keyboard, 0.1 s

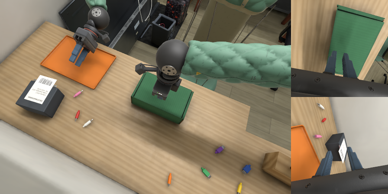R -255 560 410, -41 29 -86, -12 -96 -26, 37. L 90 536 261, 1 100 0, 41 0 91, 16. Base. Camera 677, 5 91 42, 100 -6 0

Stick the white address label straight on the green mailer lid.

R> a22 w2 k2 j1 L> d1
